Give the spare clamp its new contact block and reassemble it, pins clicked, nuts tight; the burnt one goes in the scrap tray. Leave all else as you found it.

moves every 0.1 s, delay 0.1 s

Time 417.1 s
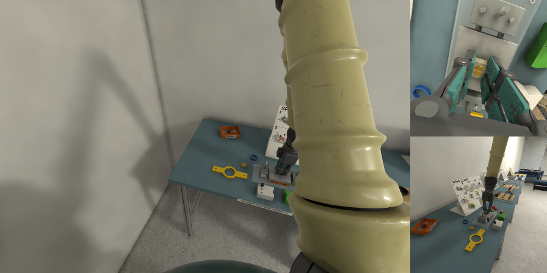C539 R596655381501600504471504404020e548490354

R500503500
R500504500
R499504500
R499503500
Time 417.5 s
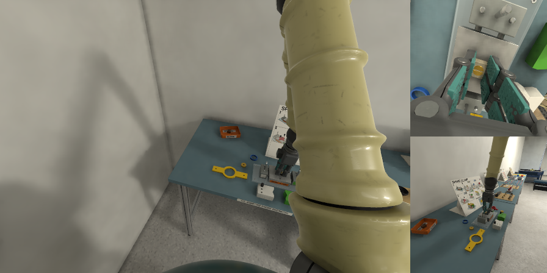C539 R596657381501600504471504405020e549490354

hold
R500500500
hold
hold
R500500500500500499513
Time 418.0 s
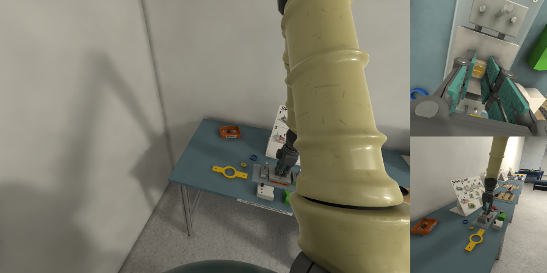C539 R596657381501600504471504404020e550491355

hold
R499500500500500500500
hold
R500497499499500501500
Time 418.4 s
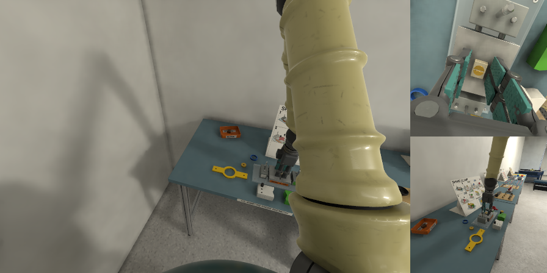C539 R596658381502600504471504404033e550491355

R500492499497500501500
R499488500496500501500e471504502
R499486500e476500498
R499482501e481495493
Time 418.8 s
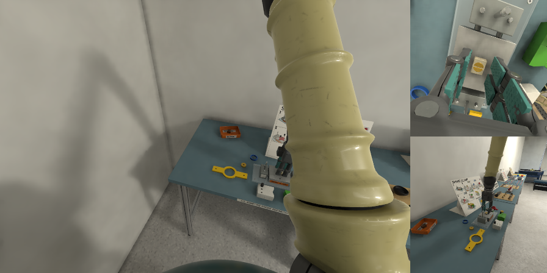C539 R596654381500600500471500404033e543492355

R498476504e477491489
R490474515500500500518
R479477530
R472486541
